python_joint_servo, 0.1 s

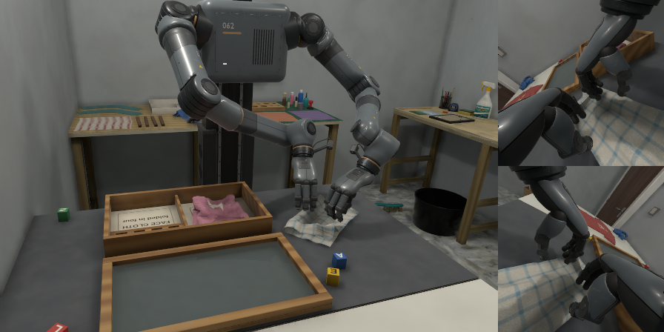R joints 55 7 -105 91 20 -94 138, 396 116 52, 6 4 -100, 92 -39 4, 34, tips 16 21 124, 26 72 125, 6 72 124, -15 73 121. L joints 13 50 -37 102 80 -54 -49, 467 174 53, -5 -7 -100, -29 96 -5, 34, tips 17 -21 123, 26 -72 124, 6 -72 125, -15 -73 121. Torso joints 787. Base. Camera 1278 -391 541, -88 31 -36, 32 95 4
right.servo_j([0.968, 0.126, -1.827, 1.592, 0.347, -1.636, 2.410])
right.gripper.move(0.034)
right.move_thumb(0.016, 0.021, 0.124)
right.move_index(0.026, 0.072, 0.125)
right.move_middle(0.006, 0.072, 0.124)
right.move_ring(-0.015, 0.073, 0.121)
left.servo_j([0.222, 0.867, -0.638, 1.778, 1.388, -0.946, -0.848])
left.gripper.move(0.034)
left.move_thumb(0.017, -0.021, 0.123)
left.move_index(0.026, -0.072, 0.124)
left.move_middle(0.006, -0.072, 0.125)
left.move_ring(-0.015, -0.073, 0.121)
torso.move(0.787)
base.move(0.000, 0.000, 0.000)

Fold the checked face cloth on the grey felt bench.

right.servo_j([0.972, 0.110, -1.845, 1.550, 0.365, -1.605, 2.411])
right.move_index(0.026, 0.071, 0.125)
right.move_middle(0.006, 0.073, 0.124)
left.servo_j([0.212, 0.856, -0.646, 1.757, 1.383, -0.925, -0.875])
left.move_index(0.025, -0.072, 0.124)
